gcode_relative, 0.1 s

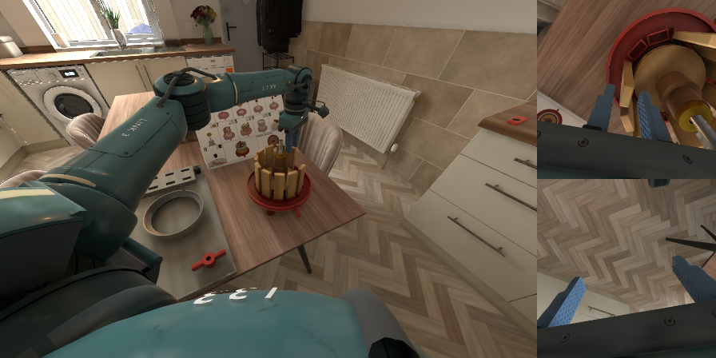R 327 -352 342, 0 0 -100, 0 100 0, 110. L 616 194 168, 0 -1 -100, -99 15 0, 30. Base. Head 26 43. Camera 104 36 507, 66 32 -68, 43 -90 0

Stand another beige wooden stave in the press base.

T2 G91 G1 X-2.7 Y5.2 Z21.6 A0.0 B0.0 C0.5 S33.1
